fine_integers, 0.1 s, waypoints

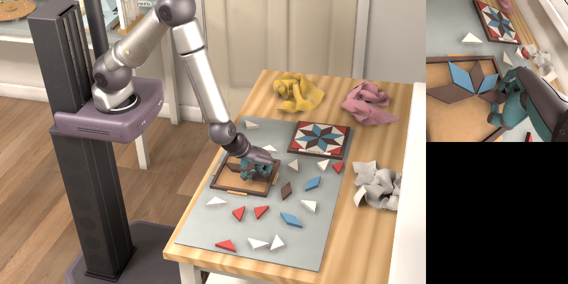R 501 -19 21, -2 -4 -100, 74 67 -4, 15, tips 17 26 107, 18 67 108, 6 44 66, -10 41 59, -22 40 53. Base. Camera 891 -1338 1123, -30 76 -57, 94 32 -7
50065,-1947,2054,12678,28727,-618,1472,1670,2571,10664,1752,6703,10779,642,4383,6617,-1028,4121,5905,-2177,4047,5339,0,0,0

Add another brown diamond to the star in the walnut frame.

50050,-1678,1225,12682,28720,-624,1153,1715,2736,10556,1741,6384,10701,638,4385,6697,-1045,4140,5938,-2141,4046,5324,14,-41,2
